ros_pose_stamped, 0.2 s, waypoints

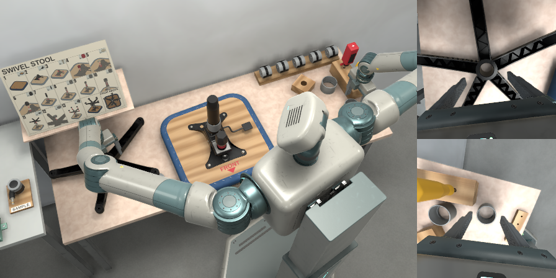R 316 -628 81, 0 0 -100, -98 19 0, 83. L 712 418 91, 0 0 -100, 1 -100 0, 122. Base. Camera -286 512 1784, 42 -26 -87, -58 -82 -4
right_pose: {position: {x: 0.3159, y: -0.6279, z: 0.0809}, orientation: {x: -0.635, y: 0.772, z: 0.001, w: 0.002}}
right_gripper: {position: 0.0830}
left_pose: {position: {x: 0.7124, y: 0.4175, z: 0.0911}, orientation: {x: -1.000, y: -0.004, z: 0.001, w: 0.001}}
left_gripper: {position: 0.1220}
base: {forward: 0.0000, left: 0.0000, turn_left: 0.000}

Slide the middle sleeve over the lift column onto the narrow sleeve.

right_pose: {position: {x: 0.3162, y: -0.6275, z: 0.0573}, orientation: {x: -0.637, y: 0.771, z: 0.004, w: 0.004}}
left_pose: {position: {x: 0.7126, y: 0.4185, z: 0.0904}, orientation: {x: -1.000, y: 0.000, z: 0.001, w: 0.000}}
base: {forward: -0.0001, left: -0.0004, turn_left: 0.000}
